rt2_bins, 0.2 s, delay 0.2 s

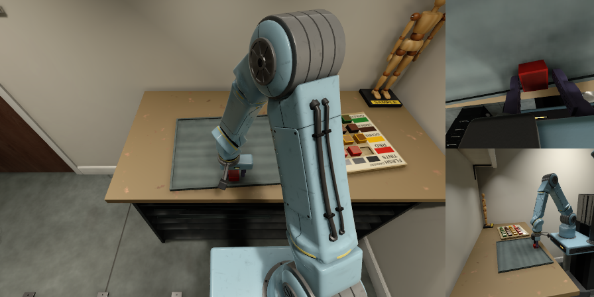R 416 156 32, 1 0 -100, 0 -100 0, 46. Base. Camera 16 183 662, 63 -1 -78, -2 -100 0

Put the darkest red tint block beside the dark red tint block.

0 128 128 128 128 128 128 230 128 128 128
